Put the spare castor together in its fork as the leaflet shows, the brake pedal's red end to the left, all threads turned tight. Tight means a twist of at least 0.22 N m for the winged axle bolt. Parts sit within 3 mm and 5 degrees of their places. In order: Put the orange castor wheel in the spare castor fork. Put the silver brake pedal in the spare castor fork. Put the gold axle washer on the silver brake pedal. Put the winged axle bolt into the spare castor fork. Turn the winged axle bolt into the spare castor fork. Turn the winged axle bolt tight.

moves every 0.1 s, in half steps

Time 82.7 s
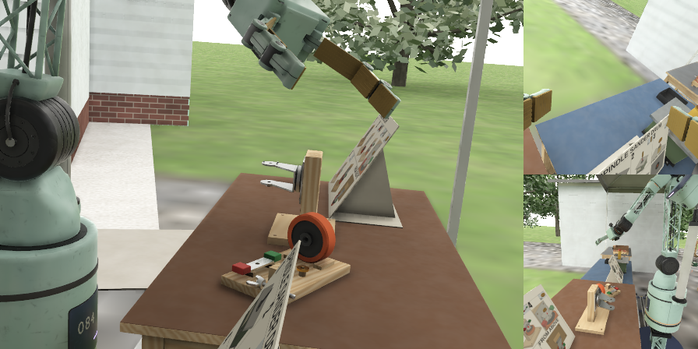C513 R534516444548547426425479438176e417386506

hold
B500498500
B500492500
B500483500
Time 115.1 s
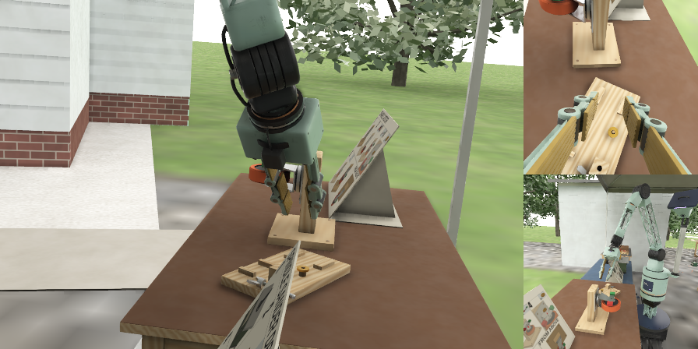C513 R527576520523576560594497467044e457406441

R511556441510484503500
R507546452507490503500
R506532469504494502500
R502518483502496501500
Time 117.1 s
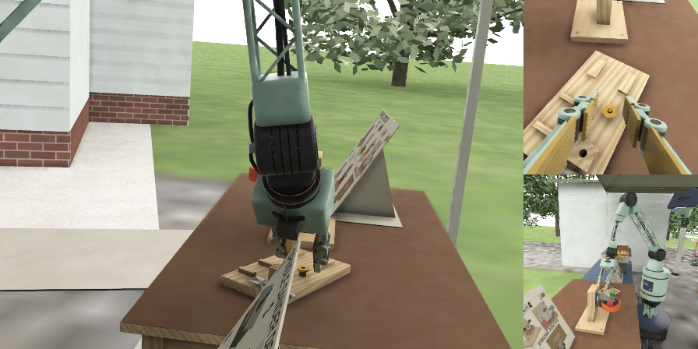C513 R530599516517573566597500475044e485424445

hold
hold
R500500500500500500467
hold
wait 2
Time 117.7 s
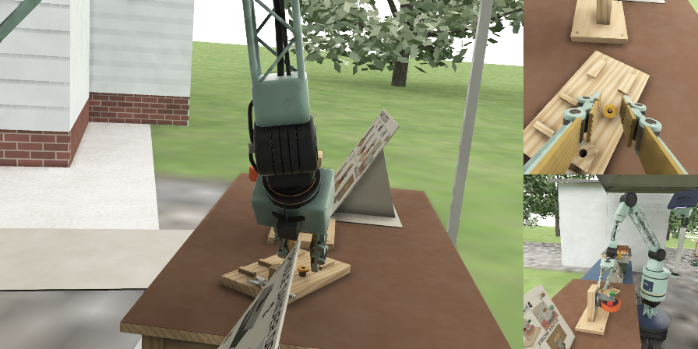C513 R530599516517573566597500475026e485424445

hold
hold
hold
hold
R500490500
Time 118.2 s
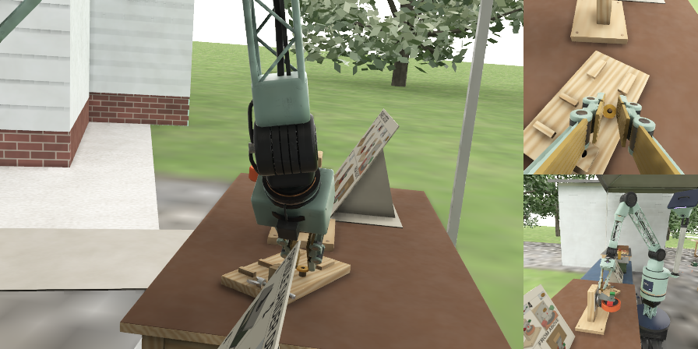C513 R530599516517573566597500475021e485424445

R499478502
R495462511500498500500
R489448523502496501500
R478438545503492499500
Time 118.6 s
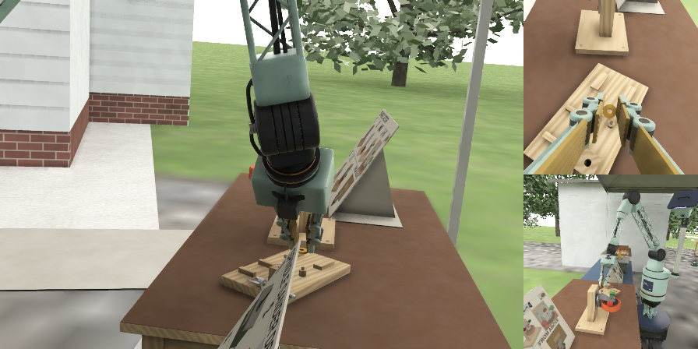C513 R528589520516573567597500477021e478419444

R470434563505488498500
R469432574505488498500
R470432577507488499500
R468436580507486499500
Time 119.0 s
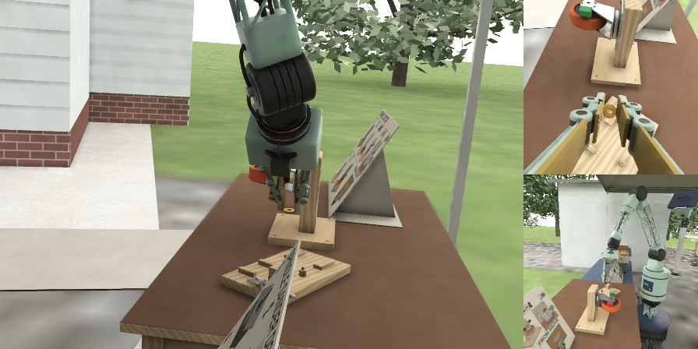C513 R522576534512572569599499484021e465411446

R468440585507486499500
R469442587504486500500
R473448589504486500500
R476454593504486500500
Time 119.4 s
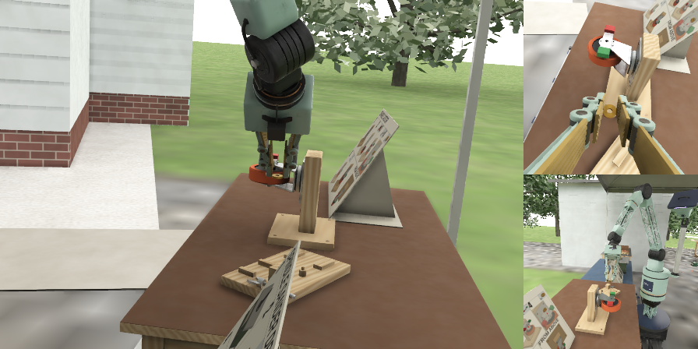C513 R515562556504570571600498496021e456408450

R477462598504488500500
R482472602502490501500
R487480605499490502500
R495494604499492502500
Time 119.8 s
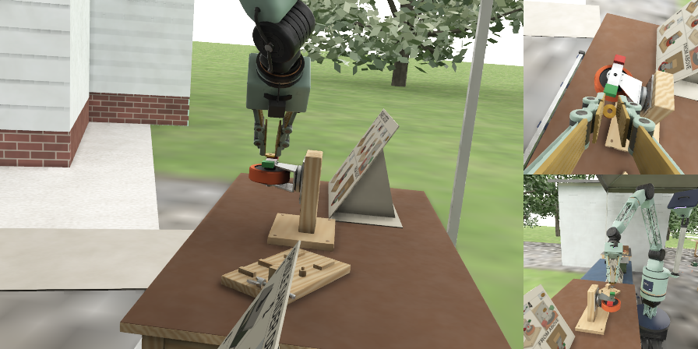C513 R511556578498572569600500504021e453411460

R501508600499494502500
R505514587500498500500
R507518568500500500500
R507514546
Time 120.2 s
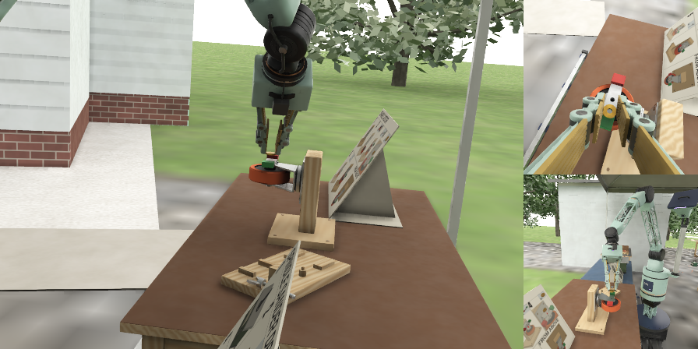C513 R512560596495574567600501506021e456418472

R505510527503500499500
R502504510
hold
hold
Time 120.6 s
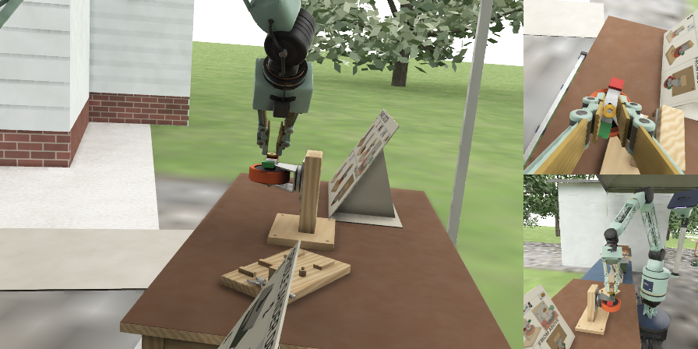C513 R512560598495573568600500506021e457420474

hold
R499504506
R498506513498500499500
R499508520
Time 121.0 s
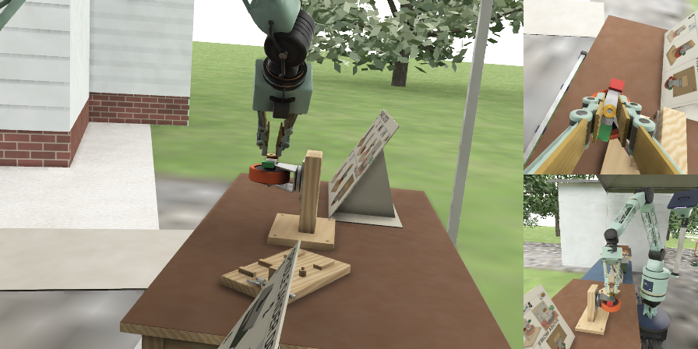C513 R512561600495574567600500507021e457421475

R499508524
R500512518
R500514509
R501510503
